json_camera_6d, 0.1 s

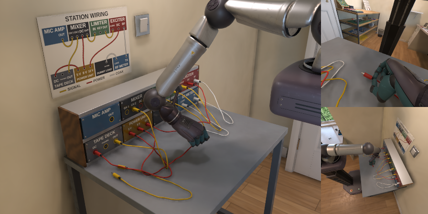R 140 126 1064, 29 66 69, 81 22 -54, 0, tips 17 38 106, 19 53 108, 7 45 64, -10 43 57, -22 42 52. Base. Camera 594, -3 -91 -41
{"arm": {"position": [0.140, 0.126, 1.064], "rotation": [0.509, -0.719, 0.473, 0.811, 0.216, -0.544], "gripper": 0.000, "thumb": [0.017, 0.038, 0.106], "index": [0.019, 0.053, 0.108], "middle": [0.007, 0.045, 0.064], "ring": [-0.010, 0.043, 0.057], "little": [-0.022, 0.042, 0.052]}, "base": [0.000, 0.000, 0.000]}

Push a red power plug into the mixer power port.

{"arm": {"position": [0.135, 0.095, 1.052], "rotation": [0.352, -0.744, 0.568, 0.913, 0.140, -0.383], "gripper": 0.000, "thumb": [0.019, 0.048, 0.100], "index": [0.021, 0.043, 0.102], "middle": [0.007, 0.045, 0.063], "ring": [-0.010, 0.043, 0.057], "little": [-0.021, 0.042, 0.052]}, "base": [0.000, 0.000, 0.000]}
